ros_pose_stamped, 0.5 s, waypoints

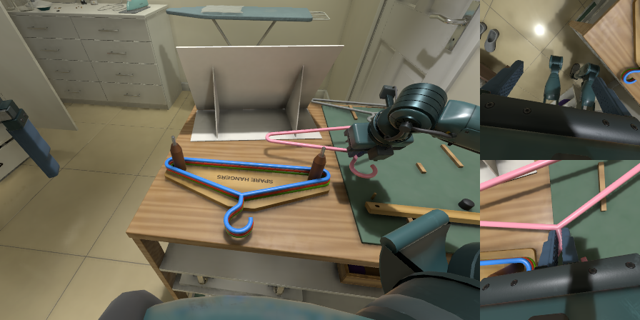R 363 -464 73, 43 -24 -87, -41 -91 5, 8. L 380 165 238, 0 0 -100, 0 -100 0, 110. Base. Head -24 43. Camera 105 -34 431, 67 -30 -68, -41 -91 0
right_pose: {position: {x: 0.3633, y: -0.4644, z: 0.0727}, orientation: {x: 0.946, y: -0.197, z: 0.246, w: 0.078}}
right_gripper: {position: 0.0083}
left_pose: {position: {x: 0.3803, y: 0.1648, z: 0.2385}, orientation: {x: 1.000, y: 0.001, z: 0.001, w: 0.000}}
left_gripper: {position: 0.1100}
base: {forward: 0.0000, left: 0.0000, turn_left: 0.000}
head: {pan: -0.420, tilt: 0.752}

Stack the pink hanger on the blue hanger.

right_pose: {position: {x: 0.3703, y: -0.4049, z: 0.1668}, orientation: {x: 0.933, y: -0.245, z: 0.250, w: 0.079}}
right_gripper: {position: 0.0002}
left_pose: {position: {x: 0.3804, y: 0.1647, z: 0.2382}, orientation: {x: 1.000, y: 0.001, z: 0.001, w: 0.000}}
head: {pan: -0.418, tilt: 0.752}
